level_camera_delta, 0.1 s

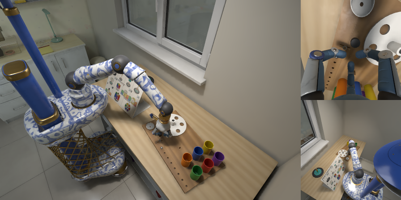R 75 858 562, -3 100 5, 93 1 36, 26, tips 0 -21 133, 18 11 132, -18 11 132. Base. Camera 1675, 0 70 71, 100 0 0

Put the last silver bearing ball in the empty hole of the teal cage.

R499508470497519499499t500500500i500500500m500500500 B500500500
